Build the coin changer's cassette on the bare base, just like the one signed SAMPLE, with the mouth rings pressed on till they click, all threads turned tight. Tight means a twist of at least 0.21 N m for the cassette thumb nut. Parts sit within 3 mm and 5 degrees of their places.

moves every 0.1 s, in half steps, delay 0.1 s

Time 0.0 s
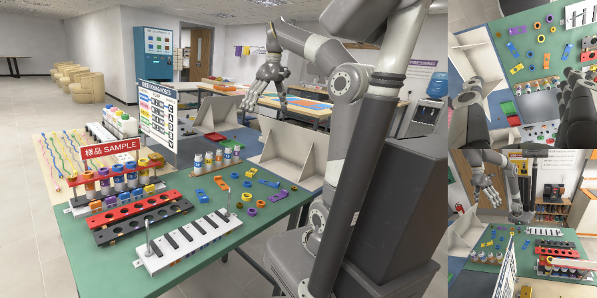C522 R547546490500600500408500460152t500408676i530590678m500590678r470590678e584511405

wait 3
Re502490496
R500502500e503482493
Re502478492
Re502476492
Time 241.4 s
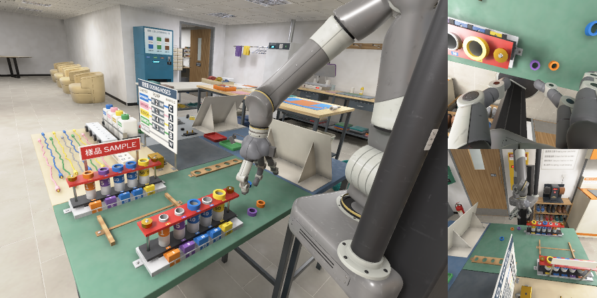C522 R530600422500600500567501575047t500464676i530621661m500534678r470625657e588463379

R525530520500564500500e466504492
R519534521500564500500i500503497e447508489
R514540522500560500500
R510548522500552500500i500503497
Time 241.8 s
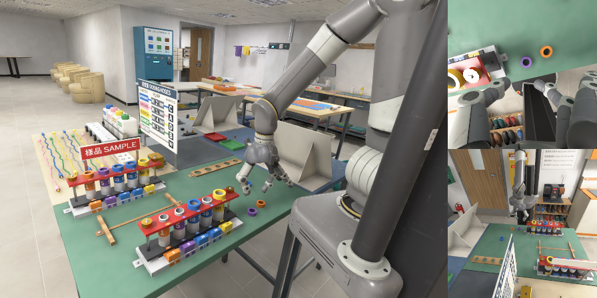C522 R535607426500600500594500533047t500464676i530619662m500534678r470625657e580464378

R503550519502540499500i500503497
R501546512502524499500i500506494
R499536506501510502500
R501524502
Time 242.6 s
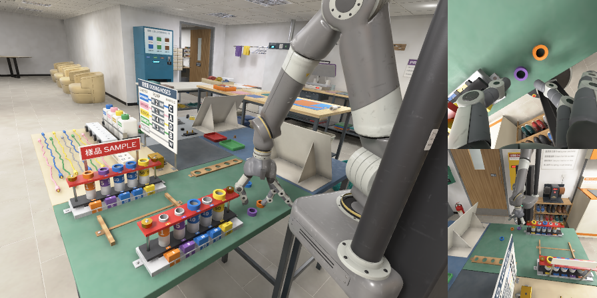C522 R537621430500600500600500501047t500464676i530619662m500534678r470625657e559471380

hold
hold
R498514501
R495530503t500505500m500496500
R494540506t500511500m500489500
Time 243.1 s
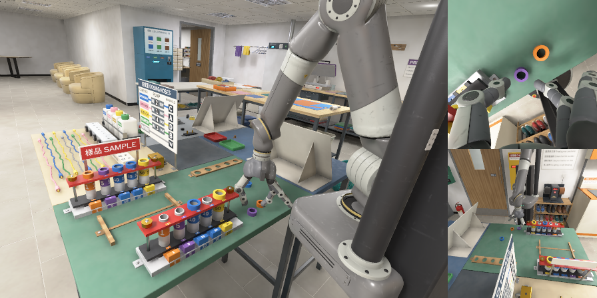C522 R536624430500600500600500501047t500464676i530619662m500534678r470625657e558471380

R498540504t500504499i500505495m500495499r500499500
R500528500t500503500i500506495m500498500r500500499
R500514500t500501500m500499500r500501499
R500504500t500507498i500503497m500491498r500498502
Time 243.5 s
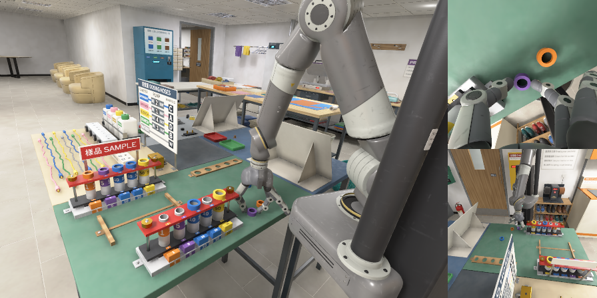C522 R536631431500600500600500501034t500470676i530621661m500528678r470624657e551475385

Rt500512497i500497503m500483495r500495505
Rt500514495i500492507m500480493r500493506
Rt500513496i500492506r500492506
Rt500513496i500492506m500480493r500492506
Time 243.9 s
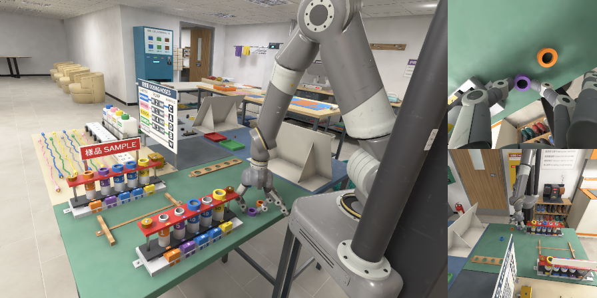C522 R535631431500600500600500501029t500473675i530618663m500525677r470619662e550476385

R500490500i500492506r500492506
R500474500i500492505r500492505
R497452499500498500500i500492505r500492505
R491432504500494500500i500496502r500492505
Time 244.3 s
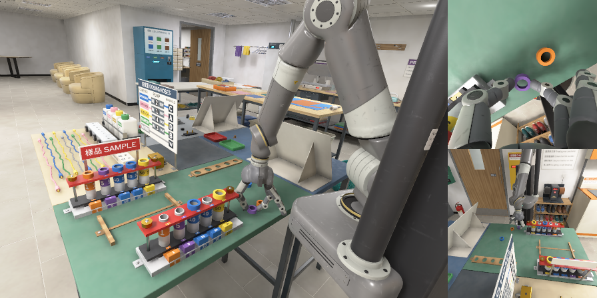C522 R535627431500600500600500501029t500473675i530608670m500525677r470609669e553474384

R476412507500484500500i500495503r500492505
R461398506499474498500i500495503r500492504
R446402505501464497500
R432412499501454497500
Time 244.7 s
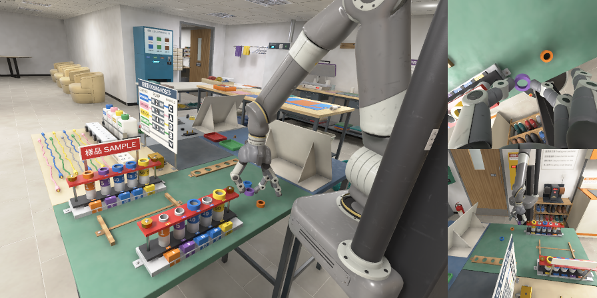C522 R529607432499600500599501516029t500473675i530602674m500525677r470599675e568467377

R424428490499444498500r500496501
R421444482500440500500
R422460472500438500500
R425472463499436498500
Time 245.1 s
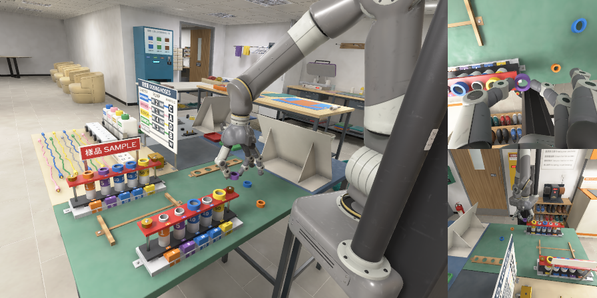C522 R513592429500600501583500556029t500473675i530601674m500525677r470594676e574466376

R428482456497438499500
R430490453498438501500
R434498448498438501500
R437502441498438501500e472510483
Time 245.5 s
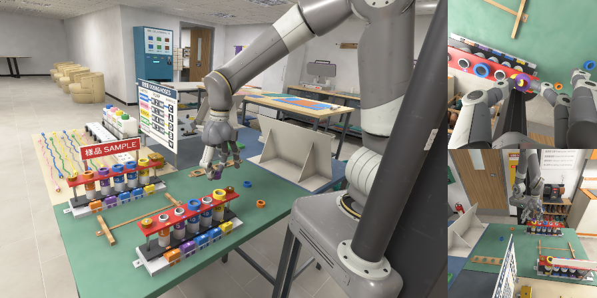C522 R497589419501600500547500588029t500473675i530600674m500525677r470594676e568467374

R441508436499438503500e471510481
R443512432499440503500e473510484
R447516430500442500500
R449518430500442500500
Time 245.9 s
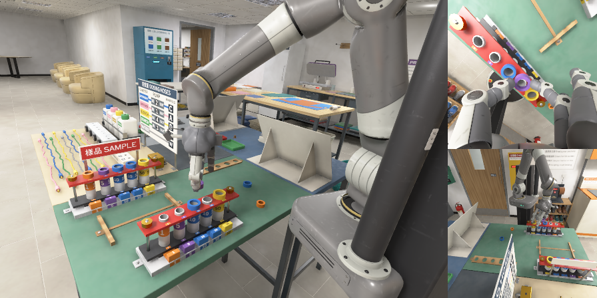C522 R484591404500600500501500600029t500473675i530600674m500525677r470594676e561470370

R457518435498450501500
R468520447498460501500
R479520464499472503500
R488522479498484501500
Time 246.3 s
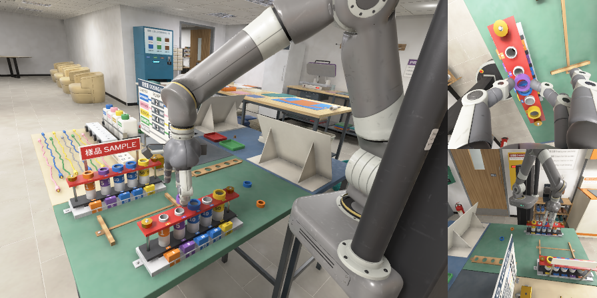C522 R475595391501600500465500594029t500473675i530600674m500525677r470594676e555473367

R496516491498494501500
R499510498
hold
hold
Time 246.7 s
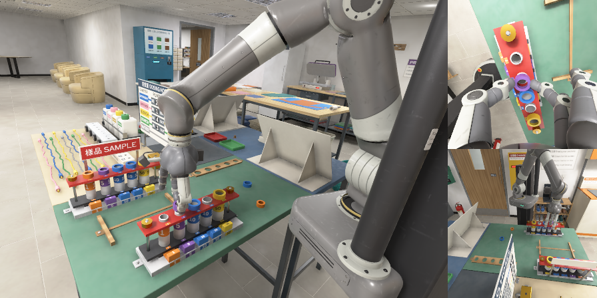C522 R474599389500600500461500592029t500473675i530600674m500525677r470594676e552474367

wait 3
R500502500
R500504500
R502506499
R503508501
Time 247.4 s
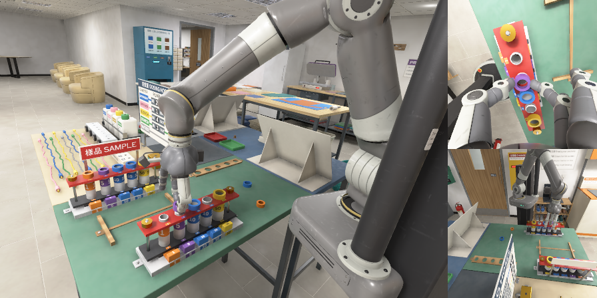C522 R474599389500600500461500592029t500473675i530600674m500525677r470594676e552474367

R501510502
R500510500
R500508500
R500508500
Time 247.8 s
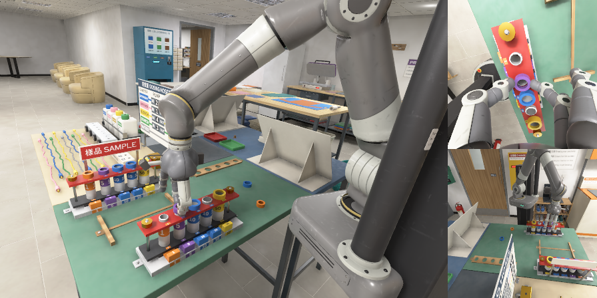C522 R474601389500600500461500592029t500473675i530600674m500525677r470594676e551475367

R500510500
R500510500
R500508500
hold
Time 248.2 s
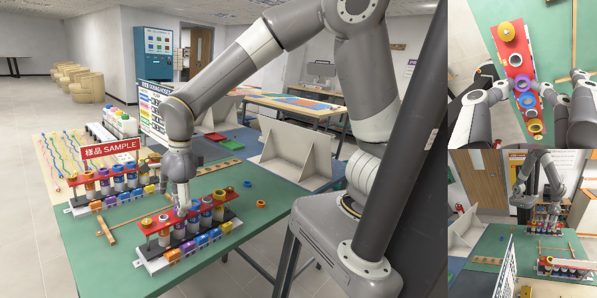C522 R474603389500600500461500592029t500473675i530600674m500525677r470594676e550475367

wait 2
R501504502t500506498m500490497
R501502502t500499500m500499500
R500500500t500499500m500501500
R500496500t500498500m500503500
R500488500t500497500m500504500
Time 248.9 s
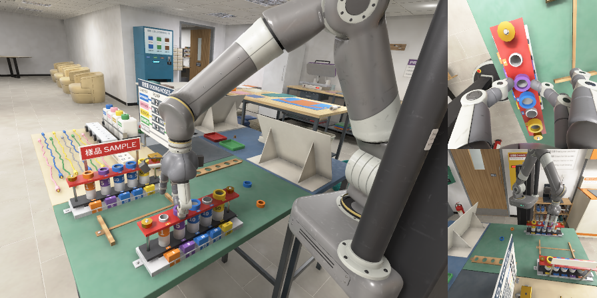C522 R474603389500600500461500592032t500471675i530600674m500526677r470594676e550475367

R502478503t500499500i500502499m500500499r500502499
R504464517t500493500i500509495m500507500r500511495
R508458533t500493500i500514491r500520489
R519468562i500512492m500506501
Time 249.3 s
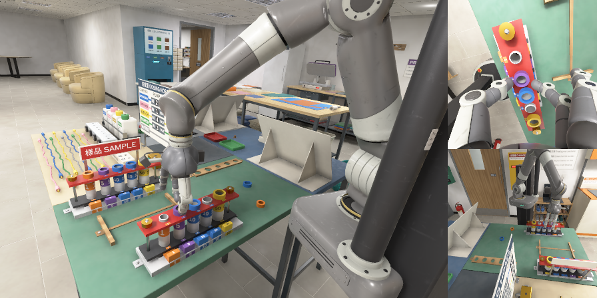C522 R474598390500600500461500592038t500468676i530604673m500529677r470597675e553473367

R531482587i500509493m500503501r500515490
R542496599i500509493r500511492
R549506604500502500500t500499500i500509492r500509493
R556514602i500507494r500506495e502500525
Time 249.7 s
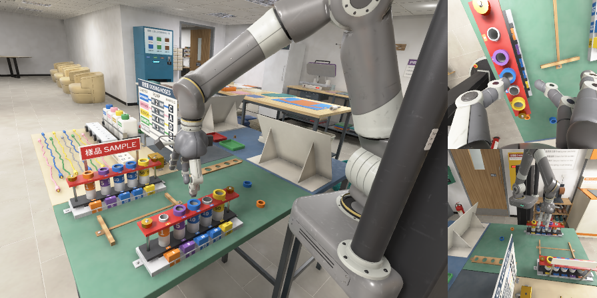C522 R481593408500600500461500592050t500463676i530617663m500535678r470618662e557472374

R561518599502502499500r500504497
R564524594i500505496
R569528594
R571530592500502500500i500502498
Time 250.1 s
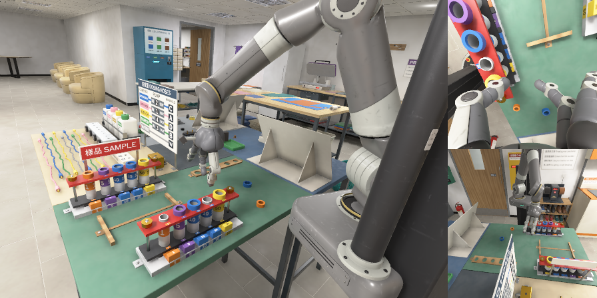C522 R493597430500600500462500593050t500462676i530622659m500535678r470625657e557472380

R570530588
R571534585502502499500
R573534586
R575534585501502502500
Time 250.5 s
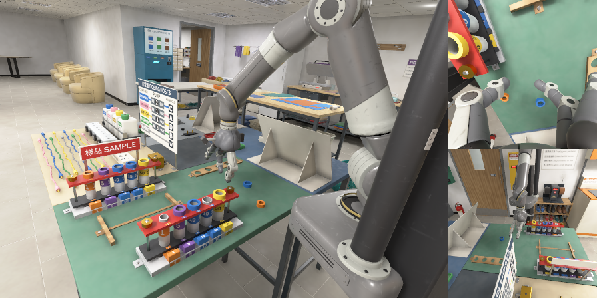C522 R511606453500600500463501593050t500462676i530624657m500535678r470625657e555474392

R575536585501502502500
R574536583502502499500
R568532577502502499500e489524553
R557530565e492524546
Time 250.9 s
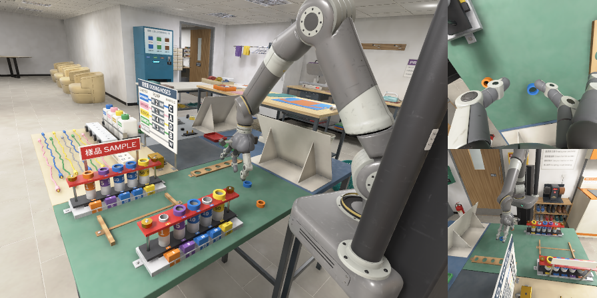C522 R526613470500600500464500593050t500462676i530624657m500535678r470625657e554478402

R545526554e496520541
R530522538
R516520521
R507516507
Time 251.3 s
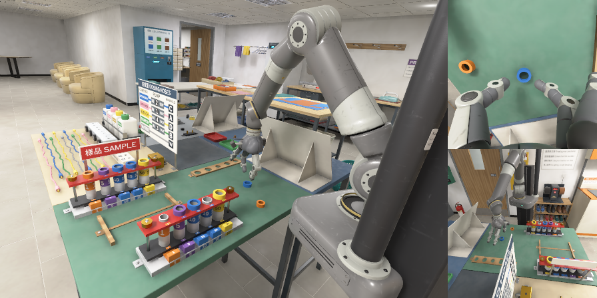C522 R536619482500600499465501594050t500462676i530624657m500535678r470625657e553482412

R501510502
hold
hold
hold
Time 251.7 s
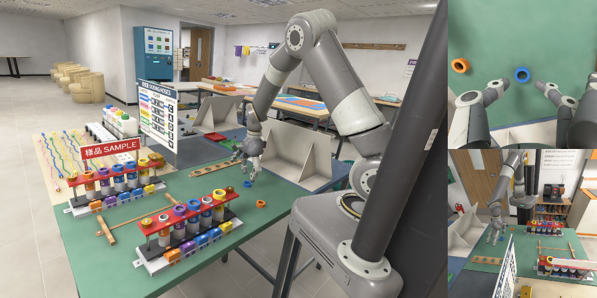C522 R536621483500600500465500594050t500462676i530624657m500535678r470625657e552484414

hold
hold
R500514500
R500530500t500504500m500496500
R500540500t500511500m500490500
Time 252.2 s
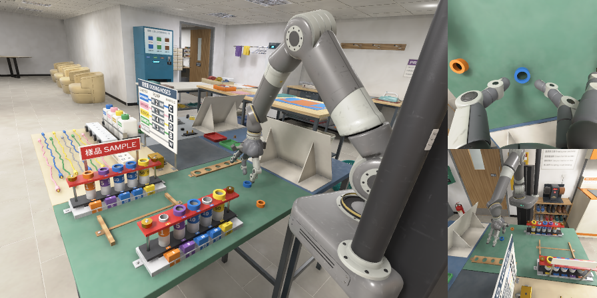C522 R536624483500600500465500594050t500462676i530624657m500535678r470625657e552484414

R500540500t500503500i500499501m500495499r500499500
R502530499t500502500i500500499m500498500r500500499
R500516500t500501500m500499500r500501499
Rt500506499i500498501m500491498r500499501
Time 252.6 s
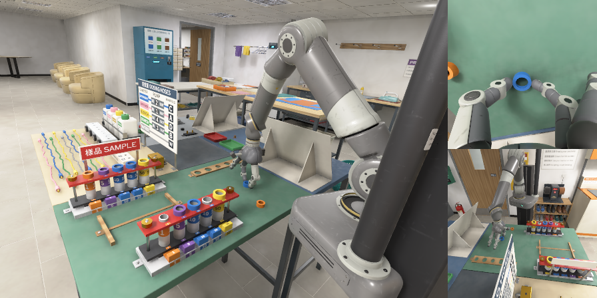C522 R537631483500600500465500594039t500467676i530623658m500529678r470624657e549488418

Rt500511497i500496503m500483495r500495504
Rt500514496i500495505m500479493r500493506
Ri500493506m500481494r500492506
R500498500i500492506m500481494r500492506
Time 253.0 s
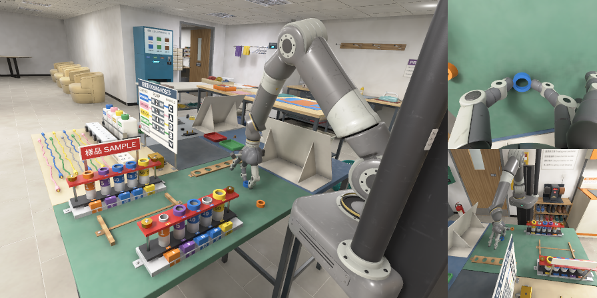C522 R536631483500600500465500594034t500470675i530620661m500527677r470619661e549488418

R500490500i500492506r500492506
R498478494i500492505r500492505
R486468478i500492505r500492505
R470460458i500492505r500492505
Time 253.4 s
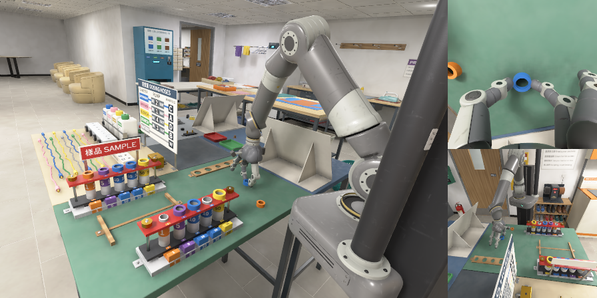C522 R536628482500600500465500594034t500470675i530610668m500527677r470609668e550487417

R455452439i500492505r500492505
R446446425i500492504r500492504
R439442418500498500500i500492504r500492504
R437442415i500493503r500494503
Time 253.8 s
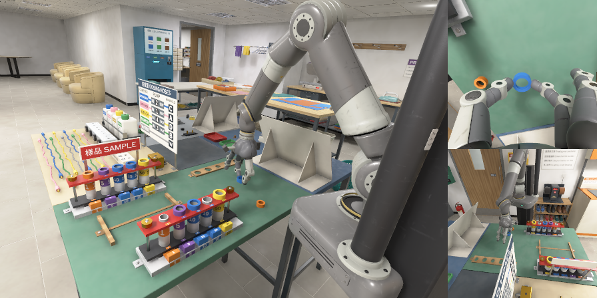C522 R524615465500600501464499593034t500470675i530599674m500527677r470598674e553477400

R437442412497498499500
R438444414
R439446411499498498500
R438450407
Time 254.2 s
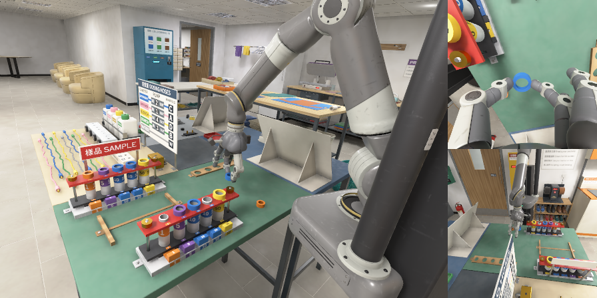C522 R512604448500600501464499593034t500470675i530595676m500527677r470595676e558472389

R441454403497498499500
R445460402497498499500e521488460
R452470398
R458482396500496500500
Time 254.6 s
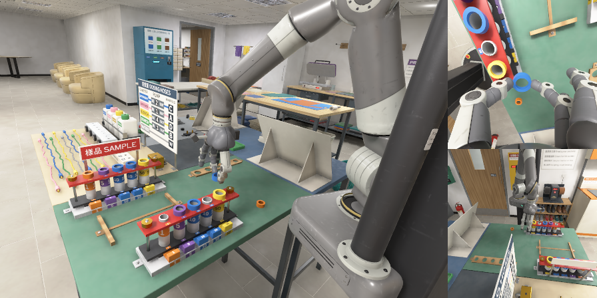C522 R499594426500600501462499593034t500470675i530595676m500527677r470595676e564469379

R469498410
R480514427
R491524453
R496526476
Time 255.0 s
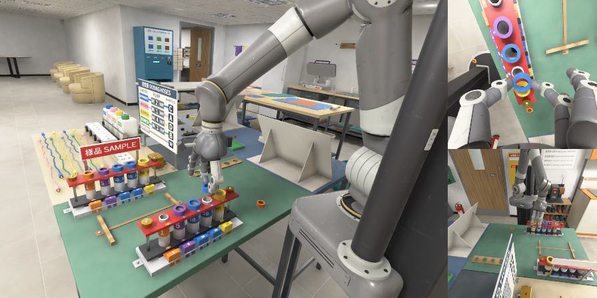C522 R493596406500600501461499592034t500470675i530595676m500527677r470595676e566468373

R500520493
R500512500
hold
hold
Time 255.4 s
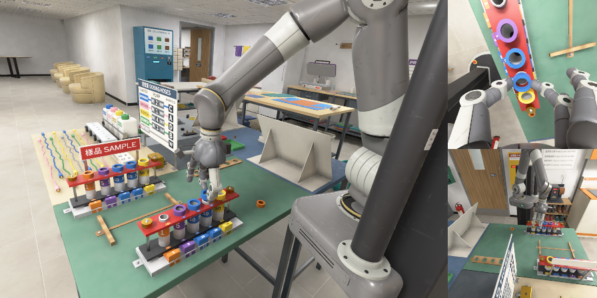C522 R493599405500600501461500592034t500470675i530595676m500527677r470595676e564469373

R502500499
hold
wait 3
R502504499
R502508499
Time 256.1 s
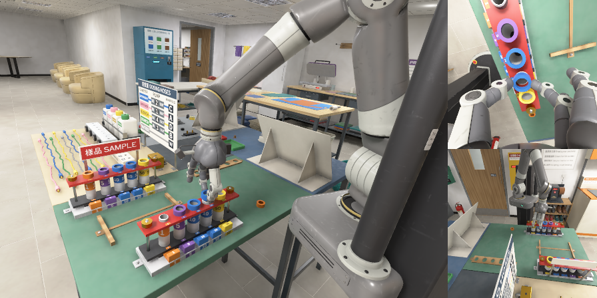C522 R493599405500600500461500592034t500470675i530595676m500527677r470595676e564469373

R502510499
R500508500
R500508500
R500508500
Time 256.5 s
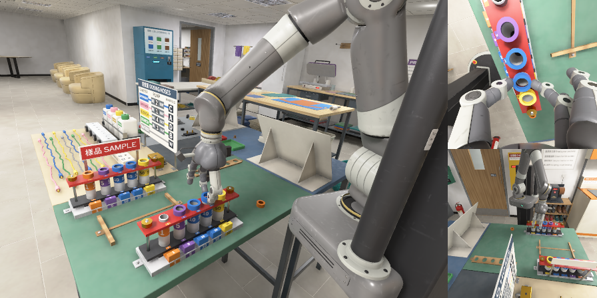C522 R493601405500600500461500592034t500470675i530595676m500527677r470595676e563469373

R500510500
R500510500
R500510500
hold
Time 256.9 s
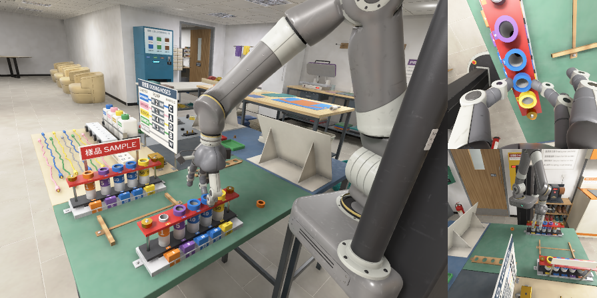C522 R493603405500600500461500592033t500470675i530595676m500527677r470595676e561470373

hold
R502506499
hold
hold
R502504499t500506498m500490497
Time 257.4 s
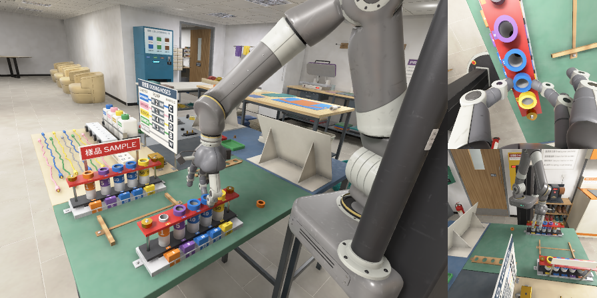C522 R493603405500600501461499592034t500470675i530595676m500528677r470595676e561470373

R502502499t500499500m500499500
R500500500t500498500m500501500
R500496500t500497500m500502500
R501488502t500496500m500503500
R503478501t500499500i500502499m500501500r500502499
R509462506t500499500i500507497m500502500r500507497
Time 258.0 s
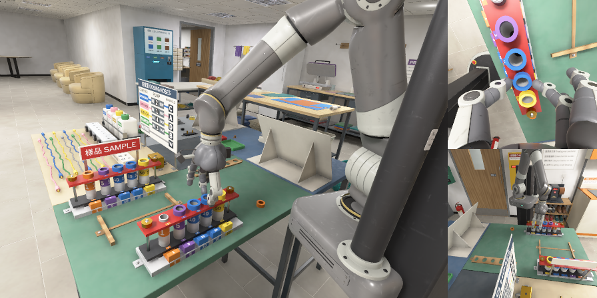C522 R493601405500600501461499592041t500467675i530595676m500531678r470595676e562469373

R520454516t500499500i500518490r500517491
R543464532i500520488r500517490
R565482548499502498500i500519488m500501500r500519487
R580504560i500513491r500513490
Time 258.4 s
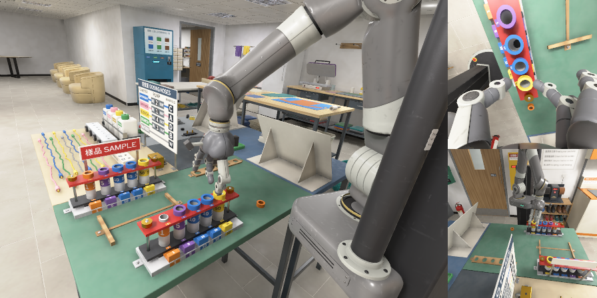C522 R500593410500600500461499592043t500466675i530613666m500532678r470611668e571466375

R588520564500502500500t500499501i500508494r500510492
R589532566500502500500
R588538564499504498500i500502498r500503497
R585546564
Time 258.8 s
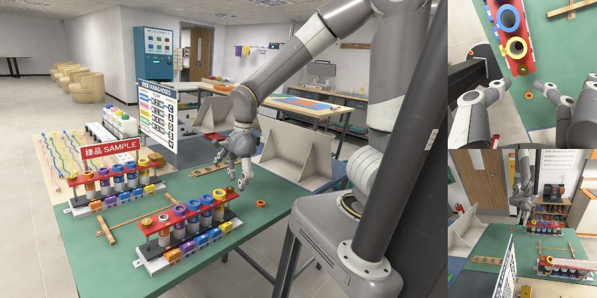C522 R522599427499600499463500593044t500465676i530623658m500533678r470624658e579465380

R583552560502502499500r500501499e477506515
R579552558i500503498r500504496
R571552554502502499500
R557552544i500502498
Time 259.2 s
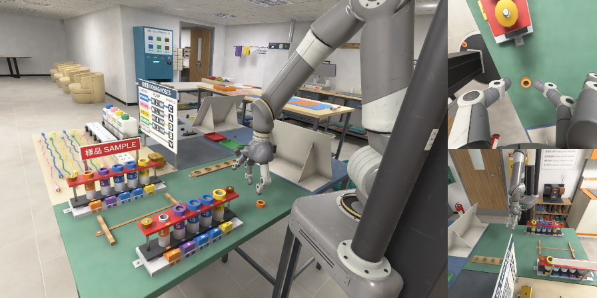C522 R539611440500600499464501593044t500465676i530624658m500533678r470622659e572467385

R543546532502502499500
R525536517r500502498
R510528508
R502520503r500504496
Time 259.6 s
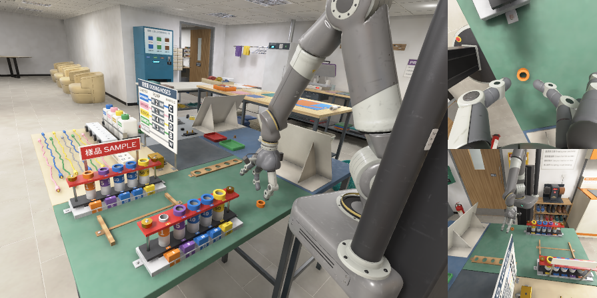C522 R545619444500600499465501594044t500465676i530625656m500533678r470622660e566469391

R500510500
hold
R500500500r500503497
hold
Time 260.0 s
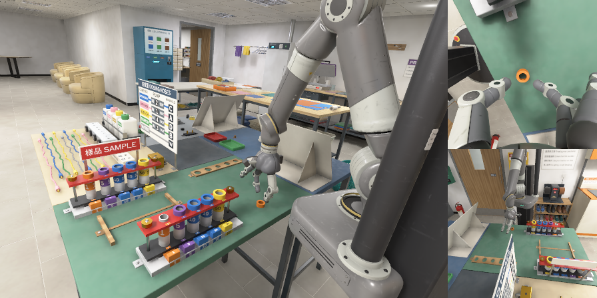C522 R545621445500600500465500594044t500465676i530625656m500533678r470621660e564470392

R500500500
hold
Rr500503497
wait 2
R501514502r500503497
R504530502t500505500m500496500r500505495
